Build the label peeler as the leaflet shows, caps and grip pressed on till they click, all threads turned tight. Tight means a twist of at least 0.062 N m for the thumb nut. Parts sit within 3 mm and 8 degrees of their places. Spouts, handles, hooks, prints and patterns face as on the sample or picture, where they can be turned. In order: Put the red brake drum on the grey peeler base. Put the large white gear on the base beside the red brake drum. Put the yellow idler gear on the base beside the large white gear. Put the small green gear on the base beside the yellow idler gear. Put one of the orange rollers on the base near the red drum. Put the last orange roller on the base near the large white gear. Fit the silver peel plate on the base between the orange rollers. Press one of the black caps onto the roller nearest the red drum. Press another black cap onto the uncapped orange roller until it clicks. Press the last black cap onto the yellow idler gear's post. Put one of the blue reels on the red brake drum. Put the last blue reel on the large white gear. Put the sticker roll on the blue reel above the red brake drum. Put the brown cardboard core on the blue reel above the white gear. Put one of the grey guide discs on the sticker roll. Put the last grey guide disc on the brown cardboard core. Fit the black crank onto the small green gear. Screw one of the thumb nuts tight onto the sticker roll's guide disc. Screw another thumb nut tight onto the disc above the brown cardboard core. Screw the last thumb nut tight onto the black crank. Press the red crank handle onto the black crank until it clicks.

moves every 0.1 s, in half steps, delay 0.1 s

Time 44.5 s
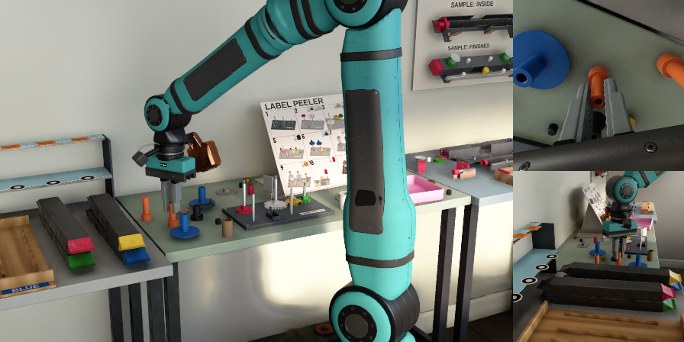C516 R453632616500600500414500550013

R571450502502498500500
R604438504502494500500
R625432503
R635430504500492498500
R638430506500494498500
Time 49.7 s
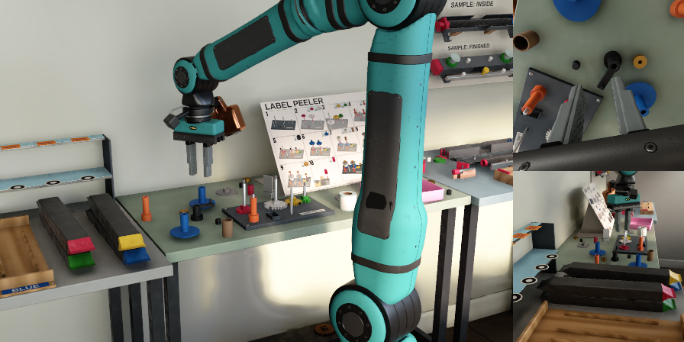C516 R466613623501600500410501543028

R368526517
R388524514
R420520510
R452518506
R478510502
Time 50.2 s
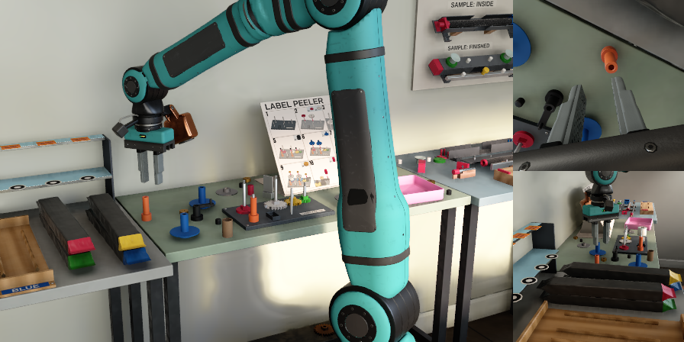C516 R437619627501600500410501543028

hold
hold
R502498500
hold
hold
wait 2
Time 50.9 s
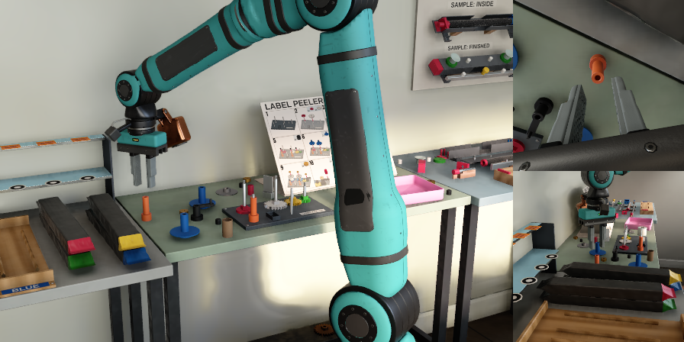C516 R436620627500600500410500543028

R504496499
hold
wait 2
R501510498
R501526498
R501546498
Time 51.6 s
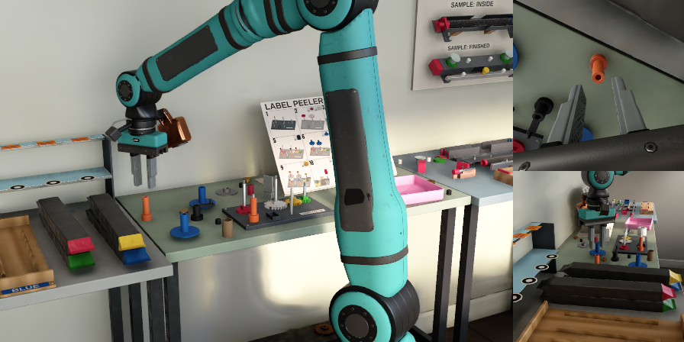C516 R436622627500600500410500543028

R500556498
R501550498
R502538500
R502518500
hold
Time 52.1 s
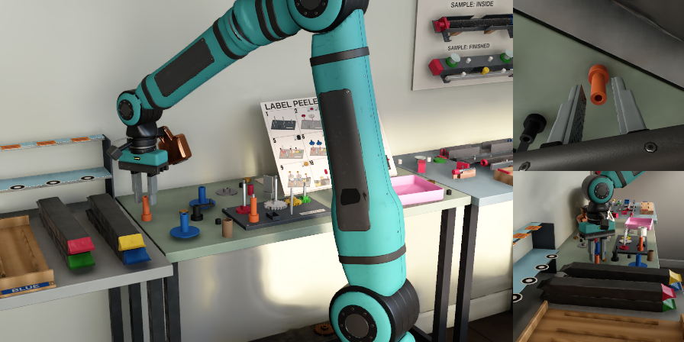C516 R436632627500600500410500543028

hold
hold
R502496500500500500472
hold
hold
hold
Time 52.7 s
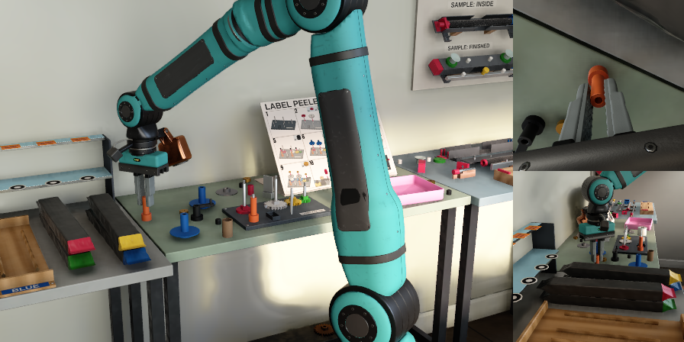C516 R436632627500600500410500543014

hold
R501498498
R503490497
R504478499
R518460499
R546442501500498500500
R581432500
R612434500500496500500
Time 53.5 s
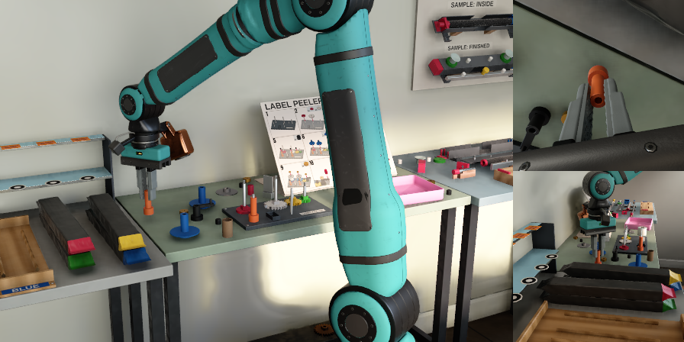C516 R440626627500600500410500543014

R630444502
R639452501500496500500
R641456503
R641458503501496498500
R641458503501496498500
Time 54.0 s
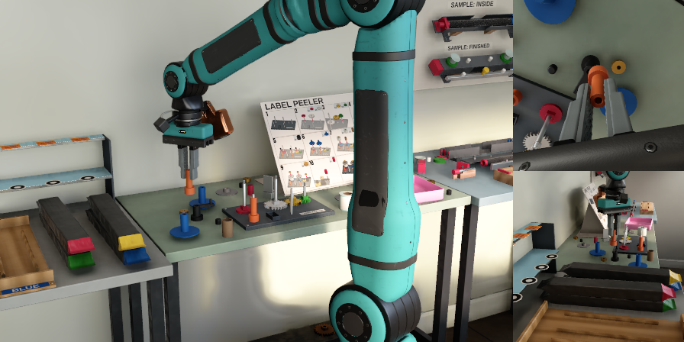C516 R465615628499600500409500541014

R643458500501494498500
R643458502
R645460502500496498500
R643464502500496498500
R643474502500496498500
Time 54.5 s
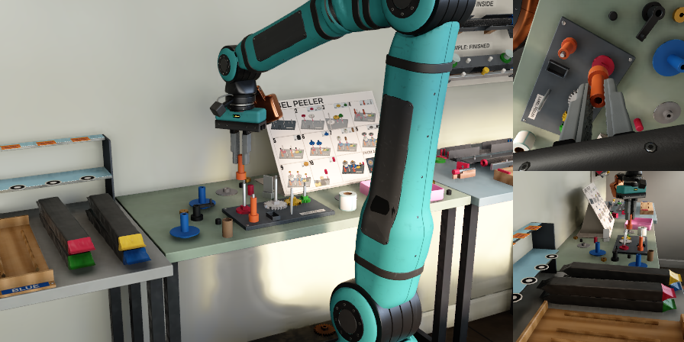C516 R496606629499600500407499538014

R629494502501496498500
R604524502
R568542501501498498500
R535544501
R514532498
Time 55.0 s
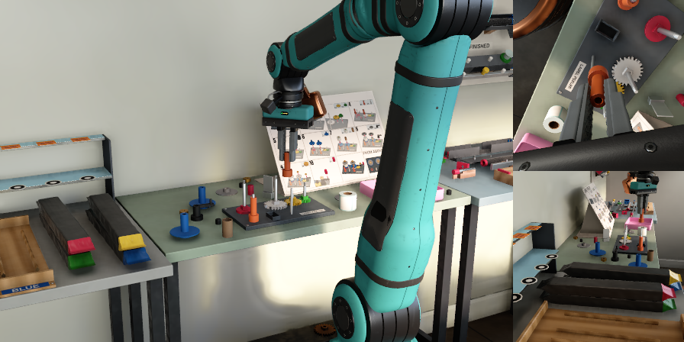C516 R522608630500600500407500536014

hold
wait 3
R500498500
hold
R498498500
hold
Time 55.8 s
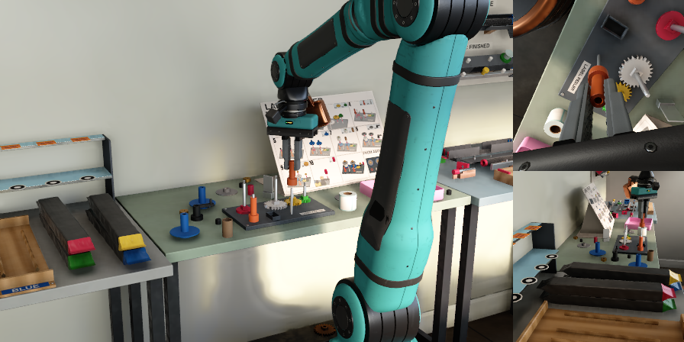C516 R523611630500600500406500535014

hold
hold
R500504498
R500508498
R500510500
R502510500
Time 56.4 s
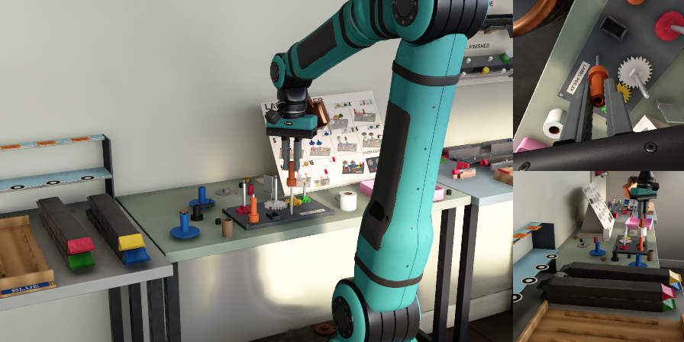C516 R523612630500600500406500535014

R502512500
R501512498
hold
R500502498
hold
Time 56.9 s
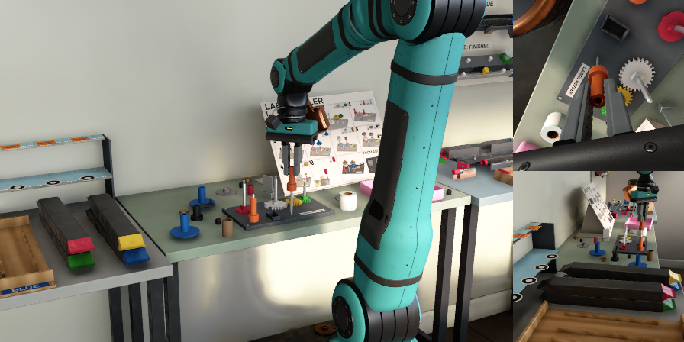C516 R523615630500600500407500535014

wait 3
R501498498
hold
hold
R500514498
R500532498
R501558498
R501572498
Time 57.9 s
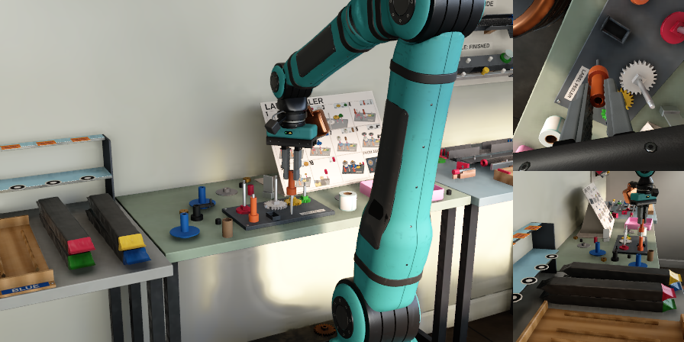C516 R523618630500600500406500535014

R501566498
R500548498
R500524498
hold
hold
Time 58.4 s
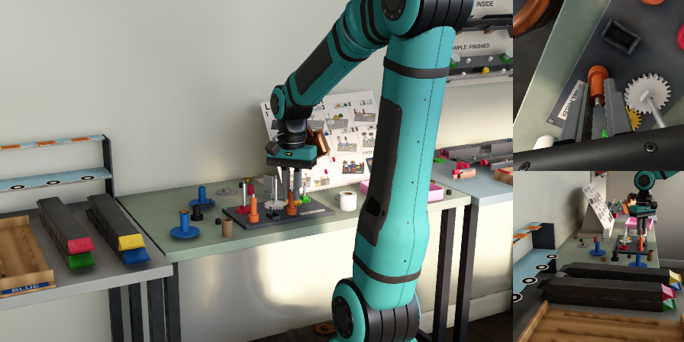C516 R523630630500600500407500535014

hold
R502498500500500500511
hold
hold
R500498498
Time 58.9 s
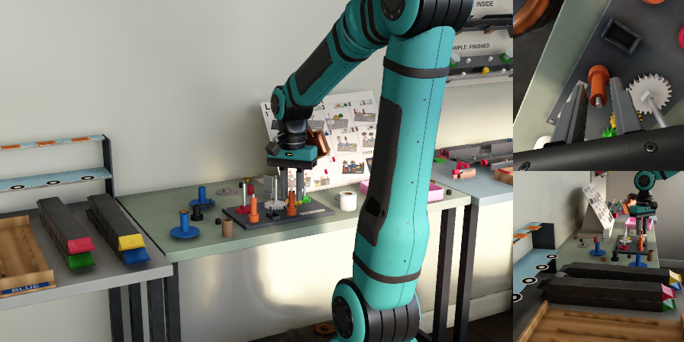C516 R523630630500600500407500535025

R500490498
R500476498
R497448505500492500500
R494418516500482500500
R485404539500462500500
R479410561500438500500
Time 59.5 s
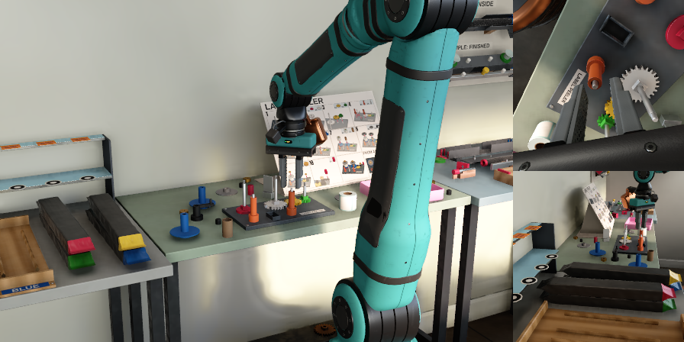C516 R522618632500600500403500526025

R471430580500420500500
R469450588500412500500
R468464591500412500500
R468474591500412500500
R467486589500412500500
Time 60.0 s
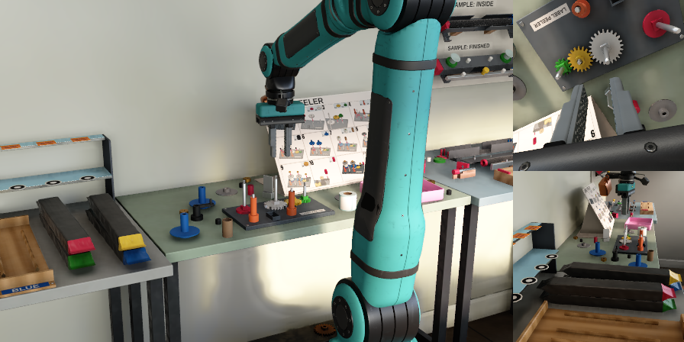C516 R515607651501600500407501463025

R469504588500412500500
R472530577500422500500
R480560559500442502500
R488570534500464502500
R495562514
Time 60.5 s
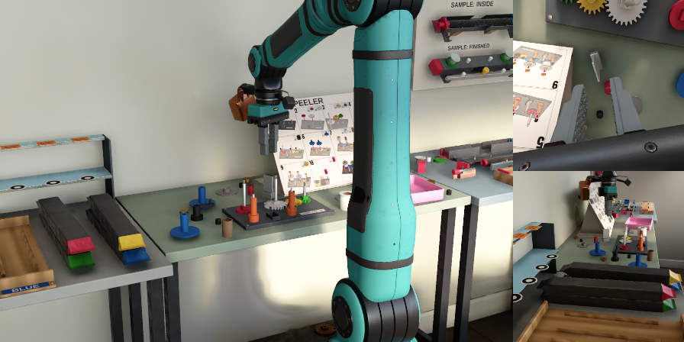C516 R509615667500600500438500421025

R499536504
R500516500
R501504498500500500500
hold
hold
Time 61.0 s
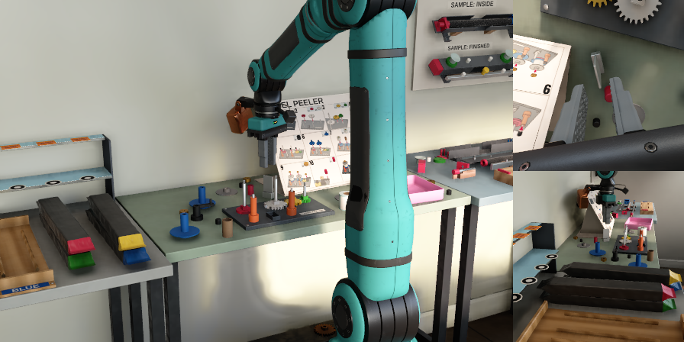C516 R509620668500600500440500420025

hold
R500510500500500500491
R500526502500498500500
R500548502
R502560501
R501556498
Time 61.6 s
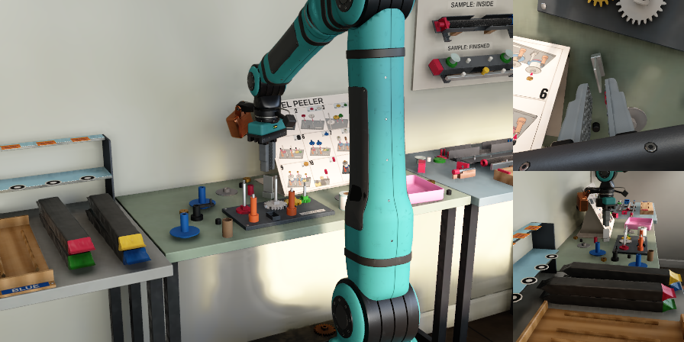C516 R509625668500600500441500419016

R501542498
hold
R501506498
hold
hold
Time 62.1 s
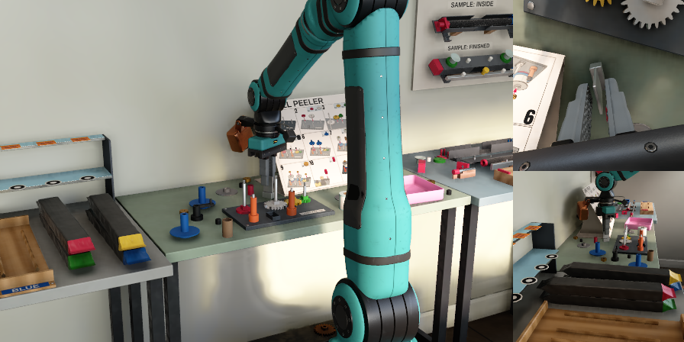C516 R509633668500600500441500419016

R500498500500500500485
hold
hold
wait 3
R499492496
R496480491502502500500
